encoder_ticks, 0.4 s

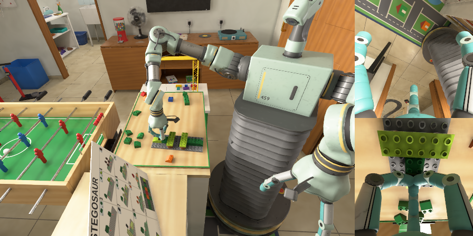R joints -39 117 7 117 -99 59 -157, 352 -440 44, 0 0 -100, 100 -6 0, 0, tips 0 -8 133, 7 3 134, -6 3 134. L joints 111 26 -97 81 -110 117 -74, 530 137 261, 0 0 -100, 0 -100 0, 142, tips 0 82 147, 71 -41 147, -71 -41 147. Torso joints 291. Base. Camera 862 31 708, -64 -45 -62, -54 84 -5
1608,3384,2127,3374,917,2724,259,0,0,-8,133,7,3,134,-6,3,134,3314,2340,939,2971,793,3379,1204,142,0,82,147,71,-41,147,-71,-41,147,291,0,0,2048

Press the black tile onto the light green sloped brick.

1575,3381,2134,3366,907,2703,271,0,0,-5,131,1,0,130,-1,1,131,3314,2337,938,2966,793,3379,1202,142,0,82,147,71,-41,147,-71,-41,147,291,0,0,2048
